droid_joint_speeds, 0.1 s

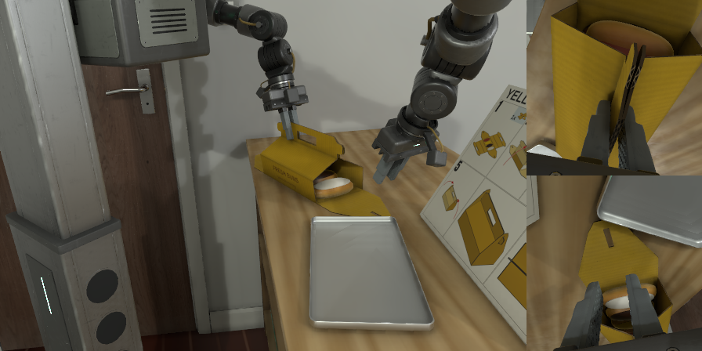R joints 50 83 -89 113 -34 3 43, 352 -413 99, 18 47 -87, -93 36 0, 24. L joints 78 -3 -104 75 -57 3 57, 470 -96 111, -12 -32 -94, 93 -36 0, 9. Torso joints 868. Base. Camera -428 -773 422, 70 62 -35, 64 -76 -5

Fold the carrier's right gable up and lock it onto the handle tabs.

[-0.01, 0.04, 0.01, -0.03, 0.00, 0.06, -0.04, 0.78, 0.00, -0.01, 0.00, 0.00, 0.00, 0.00, 0.01, 0.91, 0.000, 0.000, 0.000, 0.00]
